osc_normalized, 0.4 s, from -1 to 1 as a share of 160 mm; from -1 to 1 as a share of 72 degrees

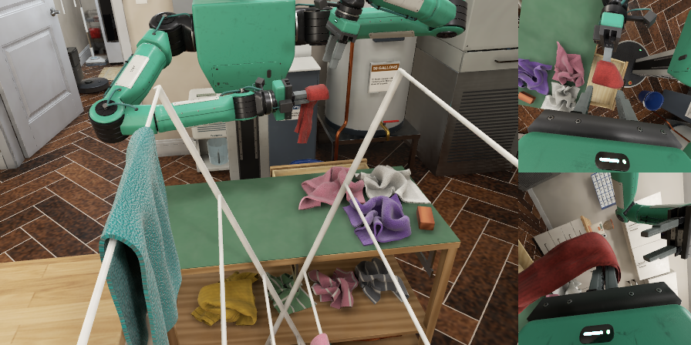R 365 179 1078, -10 99 3, 16 -2 99, 4. L 367 222 1179, -4 -29 -96, -99 -9 7, 44. Base. Camera 1498 -81 1531, -85 7 -53, 10 99 -4

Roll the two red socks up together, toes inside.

[-0.003, 0.058, 0.115, 0.096, -0.353, -0.033, 0.99, -0.012, 0.019, 0.009, 0.017, -0.007, 0.000, 0.20, 0.000, 0.000, 0.000]
